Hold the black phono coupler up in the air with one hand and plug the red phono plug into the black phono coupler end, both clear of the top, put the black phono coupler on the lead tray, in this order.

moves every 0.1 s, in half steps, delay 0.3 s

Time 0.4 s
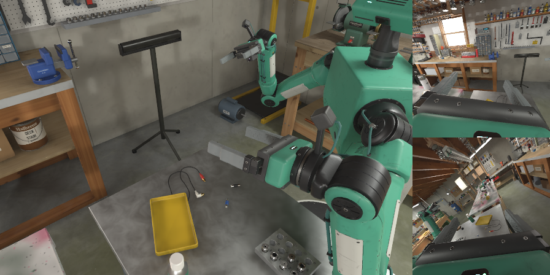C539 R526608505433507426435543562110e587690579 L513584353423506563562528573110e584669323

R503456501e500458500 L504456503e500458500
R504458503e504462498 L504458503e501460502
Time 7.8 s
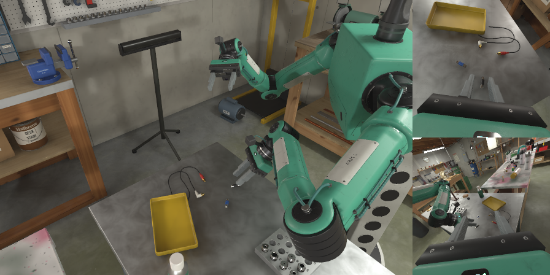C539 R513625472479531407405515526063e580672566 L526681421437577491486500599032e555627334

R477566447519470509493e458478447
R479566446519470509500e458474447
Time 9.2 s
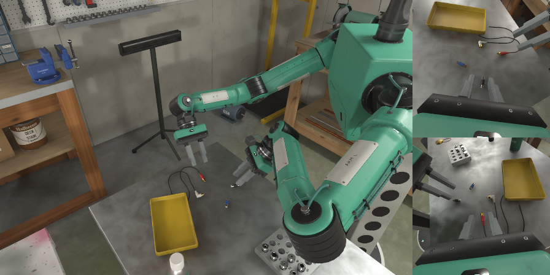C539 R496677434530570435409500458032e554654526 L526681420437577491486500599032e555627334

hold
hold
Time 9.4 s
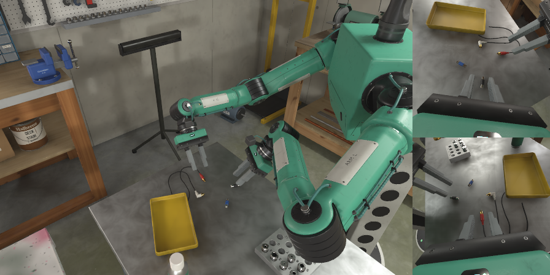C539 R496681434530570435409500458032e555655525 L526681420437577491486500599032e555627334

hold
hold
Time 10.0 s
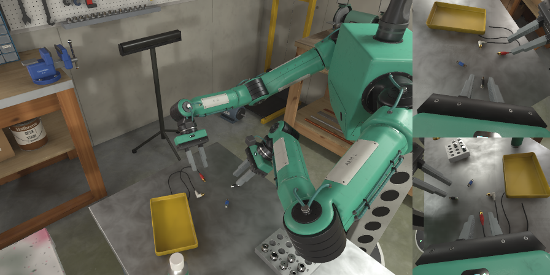C539 R496681434530570435409500458032e555655525 L526681420437577491486500599032e555627334

hold
R506518495 L502518508501496502500
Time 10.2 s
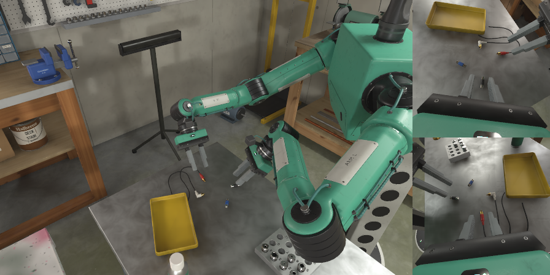C539 R497680434530570435409500458032e555655526 L526681421437577491486500599032e555627334

R508536489500498500500 L500538513501492502500e487524524
R508538489 L498542510e490520520
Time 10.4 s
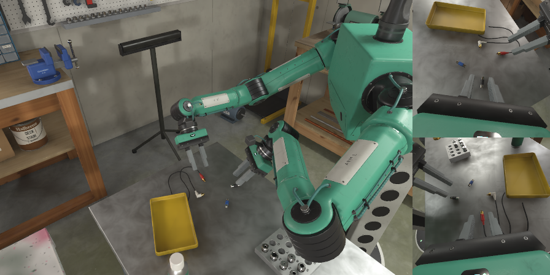C539 R497680434530570435409500458032e555655526 L526681421437577491486500599032e555627334

R506528495 L497530504
R506516499 L501516502
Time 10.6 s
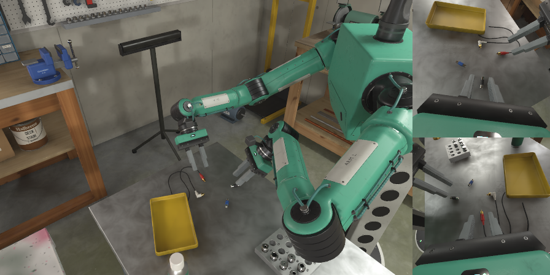C539 R497682434530570435409500458032e555656526 L526682421437577490485500599032e555628335

R503502501
L502498504
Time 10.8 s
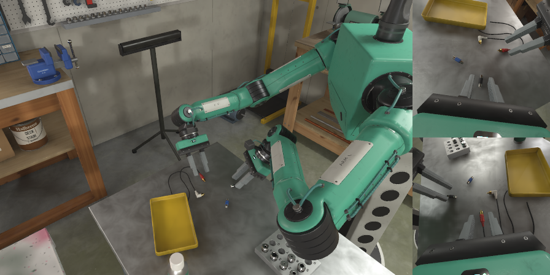C539 R497685432531570435410500457032e556657524 L525686422437577489482500598032e553630338

R501496502500500500468 L501498502500500500468
L501498502
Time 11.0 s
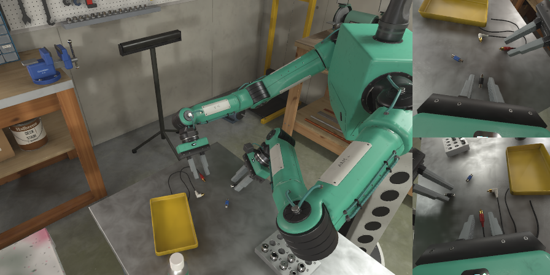C539 R498689432531570435410500457032e557658524 L525690422437576489482500598032e554631338

hold
hold
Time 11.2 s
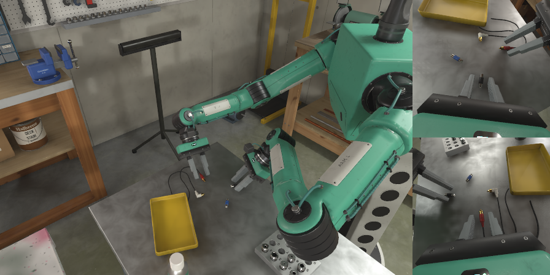C539 R498689432530570435410500457032e556658524 L525690422437576489482500598032e554631338

R504498503
hold
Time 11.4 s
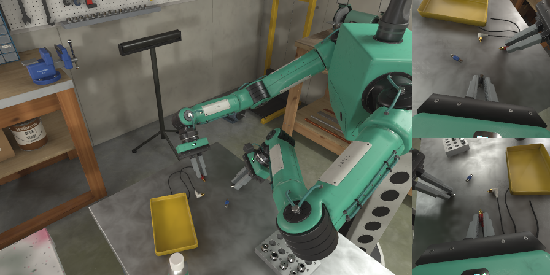C539 R498688432531570435410500457010e556658523 L525690422437577489482500598010e554631338

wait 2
R501472502497500504500 L500472500500502500500
R499448503496500506500 L496448500500508500500
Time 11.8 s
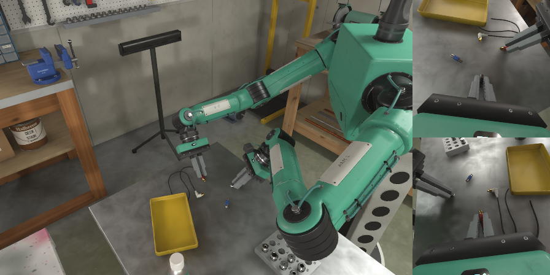C539 R498689432531570435410500457009e556658524 L525690422437577489482500598009e554631338

R495436503492498515500 L488446497500520500500
R494438501487496524500 L481454493498530501500
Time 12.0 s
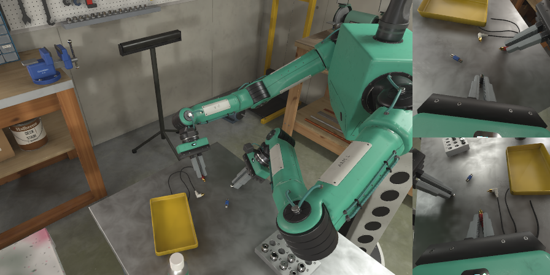C539 R498688432531570435410500457009e556658524 L525689422437577489482500598009e554631338

R492440502484496527500e502504519 L476456491500534500500
R490440502485498529500e504506518 L476456491500536500500
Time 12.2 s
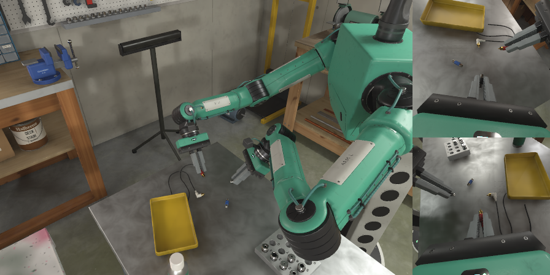C539 R497682432528570434410496457009e556657525 L524683422436577492487499599009e554628336

R490438502485498529500 L477456493500536500500
R491438504485496529500 L479456492501536502500e547456458
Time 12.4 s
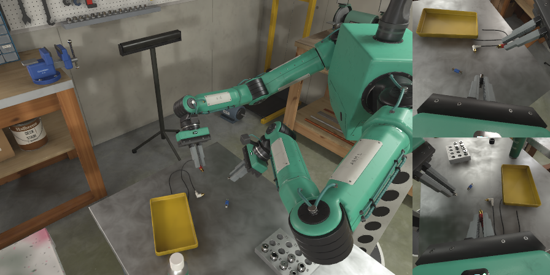C539 R496675432522569431411485456009e556656528 L521678421436577499499500600009e557624332

R491436504483496530500 L479456492503536501500e549458459
R493436503483496530500 L479456492502536499500e546462465
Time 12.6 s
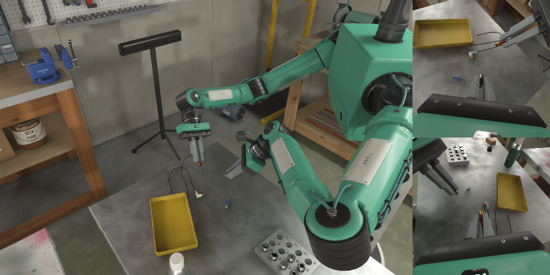C539 R495669432515567427414473457009e556657530 L518674420436577508513500599009e562619326

R491434504484496527500 L479456492500536500500
R490432502484496527500 L479456492500536500500
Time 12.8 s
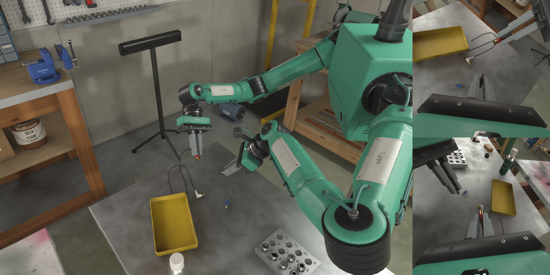C539 R494662432509564424418461457009e556657533 L516669419438576516526500597009e566614321

R496436495486496526500 L478458490500536500500
R503444488488498521500 L479456492501536502500
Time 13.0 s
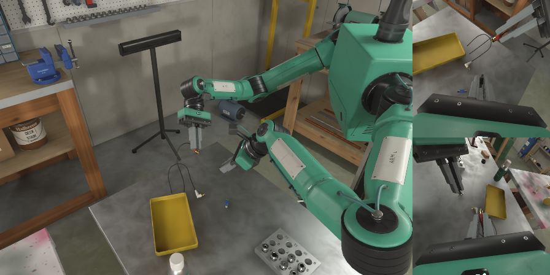C539 R493655433503560420424449459009e557657535 L513664418441577525539500592009e572610317

R509462482493500512500 L481456491501536502500
R513480481 L481456491500536500500
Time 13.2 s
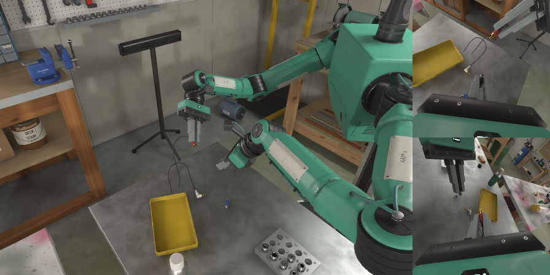C539 R492650433500557418429442460009e556656536 L511661417444577531548500588009e576607315

R511490486 L481456491500536500500
R506494495 L481458491500536500500
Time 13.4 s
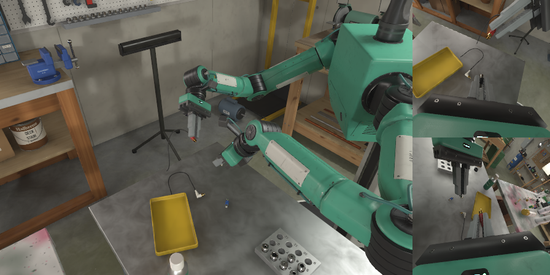C539 R492643431496552415435434463009e556656536 L508655416449576540562500578009e579605313

L479460499500532500500
L480460505500528500500e479486512
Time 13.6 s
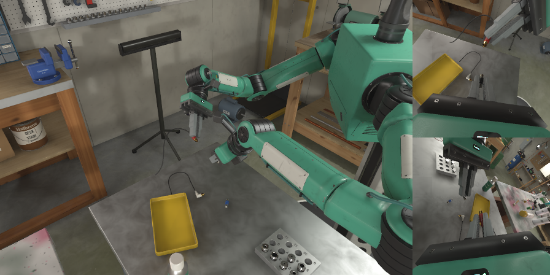C539 R493641428495552415436433463009e556656535 L506651415455577546572500569009e581603312

L483470517501518502500
L487480524
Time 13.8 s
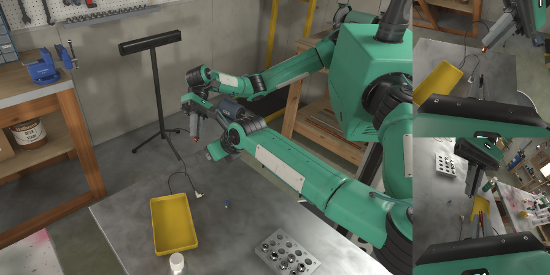C539 R493641428495552415436433463009e555656535 L504646414462576552581500559009e582602312

L493492519
L497496508
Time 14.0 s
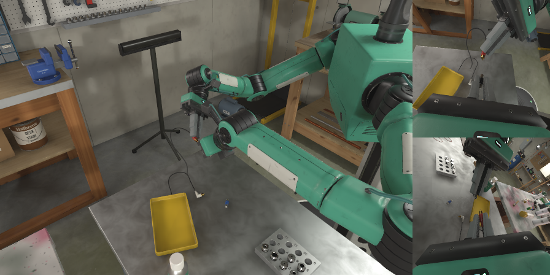C539 R493641428495552415435433463009e555656535 L501642414467576555586500551009e580601312

hold
hold
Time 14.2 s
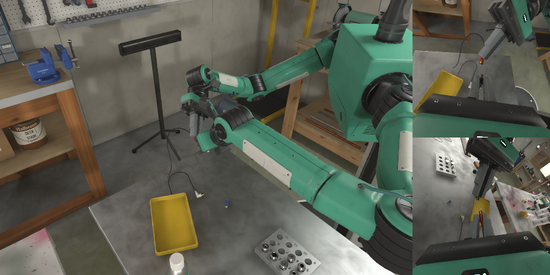C539 R493641428495552415435433463009e555656535 L500641417467576556587500550009e577600314

hold
hold
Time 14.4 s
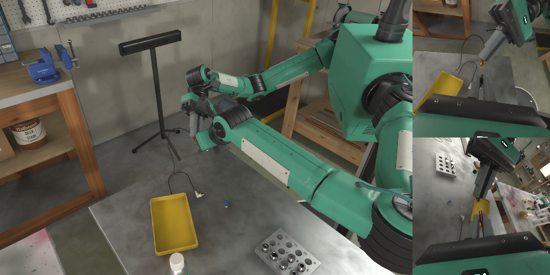C539 R493641428495552415435433463009e555656535 L499641417467576556586500550009e576600314

hold
hold
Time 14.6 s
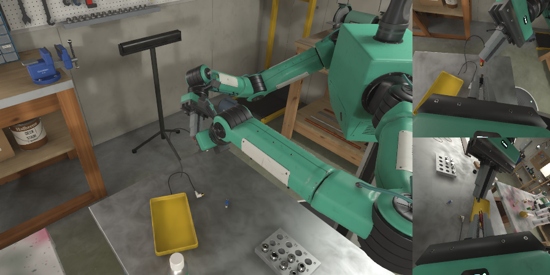C539 R493641428495552415435433463009e555656535 L499641417467576556586500550009e576600314

hold
hold
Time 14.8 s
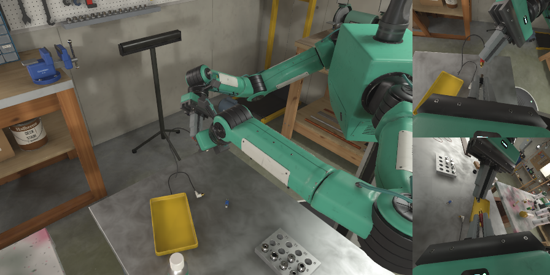C539 R493641428495552415435433463009e555656535 L499641417467576556586500550009e576600314

hold
hold
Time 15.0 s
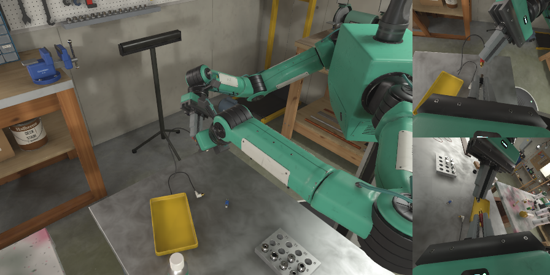C539 R493641428495552415435433463009e555656535 L499641417467576556586500550009e576600314

hold
hold
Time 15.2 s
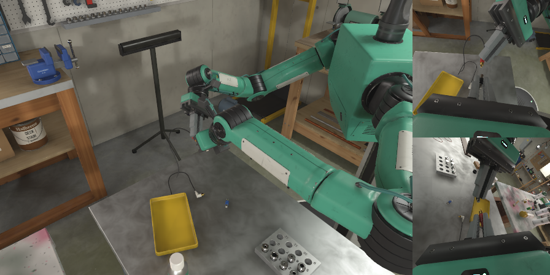C539 R493641428495552415435433463009e555656535 L499641417467576556586500550009e576600314

hold
hold
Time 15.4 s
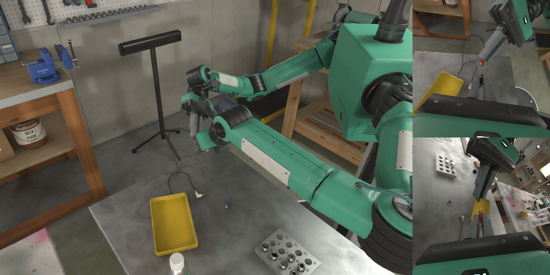C539 R493641428495552415435433463009e555656535 L499641417467576556586500550009e576600314

hold
hold
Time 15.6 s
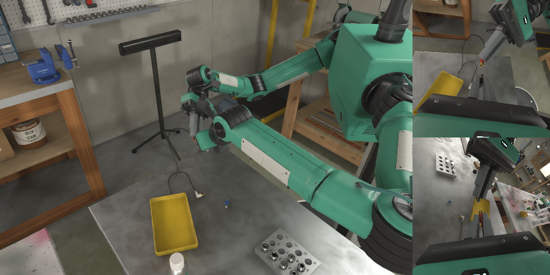C539 R493641428495552415435433463009e555656535 L499641417467576556586500550009e576600314

hold
hold
